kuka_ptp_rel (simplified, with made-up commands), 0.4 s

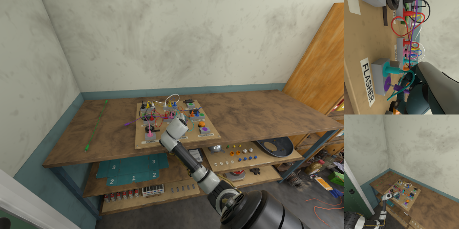R joints 12 29 106 -19 -79 -4, 462 -513 48, -10 -74 -67, 98 -17 4, 1, tips 18 34 106, 19 57 108, 7 45 63, -10 43 56, -22 42 51. Torso joints 309. Base. Head -41 34. Camera 90 -63 561, 59 -54 -60, -65 -76 4

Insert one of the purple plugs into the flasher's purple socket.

PTP_REL {A1 -0.09, A2 -0.61, A3 -0.02, A4 -0.67, A5 0.22, A6 -0.04}
GRIP(0.0)
SET_thumb({thumb_x -0.3, thumb_y 4.9, thumb_z -2.8})
SET_index({index_x 0.5, index_y -3.3, index_z -2.0})
